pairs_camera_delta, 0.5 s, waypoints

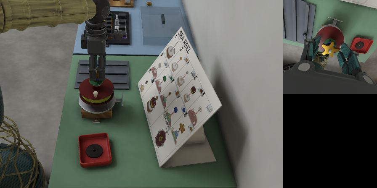R -149 -84 1129, -6 75 66, 5 66 -75, 64. Camera 881, 6 -74 -67

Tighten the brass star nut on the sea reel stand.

position x=-5 y=-3 z=+4 rotation rx=+4.0 ry=-47.2 rz=-41.6
